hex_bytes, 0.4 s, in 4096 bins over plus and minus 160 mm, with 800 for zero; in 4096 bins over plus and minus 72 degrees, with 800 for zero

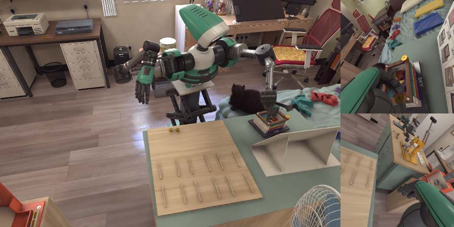R -100 616 842, 0 100 0, -27 0 -96, 96, tips 15 -12 123, 21 106 124, 4 106 125, -13 107 122, -28 104 102. L 553 794 867, 1 100 0, -73 0 -68, 18, tips 15 -30 124, 24 -62 125, 7 -62 125, -10 -42 56, -22 -42 51. Base. Camera 925, 0 66 75, 100 0 0

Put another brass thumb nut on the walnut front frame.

8008008008008008000008008008008008008008008008008008008008008008008167DB8617FB8007ADF8E800800800800800800800800800800800800800800800800800800
